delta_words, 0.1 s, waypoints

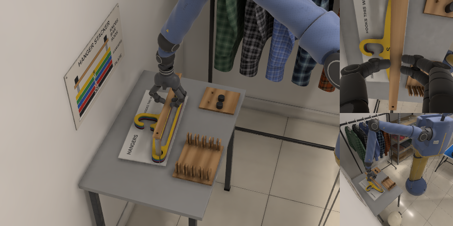R -58 1561 1628, 1 100 0, 97 -1 -24, 22, tips 0 -24 159, 15 20 160, -15 20 160. Base. Camera 2504, -2 71 71, 100 3 0

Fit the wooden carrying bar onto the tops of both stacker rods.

R down 9 tipright 1 close 14t500507497i500496498m500494498 B500500500
